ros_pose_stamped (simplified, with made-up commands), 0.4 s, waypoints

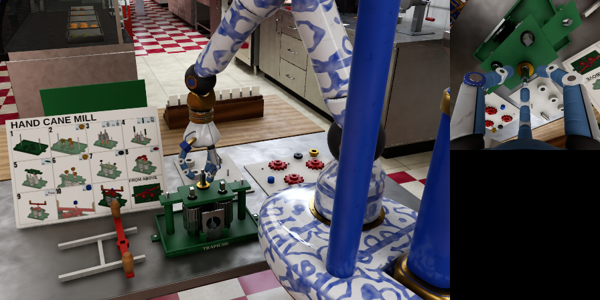R 389 169 164, 0 1 -100, 100 7 0, 42, tips 0 -29 147, 25 15 147, -25 14 146. Base. Camera -417 630 689, 75 -49 -44, -55 -83 -1
pose: {position: {x: 0.3894, y: 0.1686, z: 0.1638}, orientation: {x: -0.681, y: -0.732, z: -0.006, w: 0.004}}
gripper: {position: 0.0423}
thumb: {thumb_x: 0.0000, thumb_y: -0.0292, thumb_z: 0.1466}
index: {index_x: 0.0251, index_y: 0.0147, index_z: 0.1467}
middle: {middle_x: -0.0252, middle_y: 0.0144, middle_z: 0.1463}
base: {forward: 0.0000, left: 0.0000, turn_left: 0.000}

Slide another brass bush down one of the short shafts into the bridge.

pose: {position: {x: 0.3885, y: 0.1482, z: 0.2040}, orientation: {x: -0.681, y: -0.732, z: -0.005, w: 0.005}}
gripper: {position: 0.0465}
thumb: {thumb_x: 0.0000, thumb_y: -0.0312, thumb_z: 0.1466}
index: {index_x: 0.0271, index_y: 0.0157, index_z: 0.1467}
middle: {middle_x: -0.0272, middle_y: 0.0154, middle_z: 0.1463}
base: {forward: -0.0006, left: -0.0004, turn_left: 0.000}
